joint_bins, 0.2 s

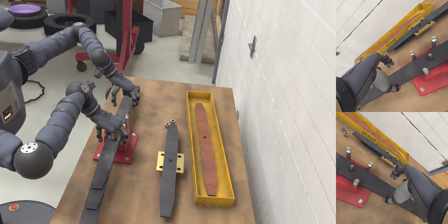R joints 94 25 -84 116 -122 93 -92, 494 -15 134, 2 3 -100, 100 2 2, 63, tips 15 8 125, 23 85 126, 7 85 126, -10 40 62, -22 40 57. L joints 108 66 -100 128 66 -73 69, 488 236 133, 1 -3 -100, -100 -3 -1, 63, tips 15 -8 124, 24 -85 126, 6 -86 126, -10 -41 61, -21 -39 56. Torso joints 595. Base. Camera 731 -982 892, -4 85 -53, 99 10 8

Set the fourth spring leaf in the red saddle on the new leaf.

128 134 128 113 128 117 111 165 128 128 128 128 128 128 128 128 128 128 128 129 128 128 128 129 111 123 108 129 134 127 165 128 128 128 128 128 128 128 128 128 128 128 129 128 128 128 127 128 128 128
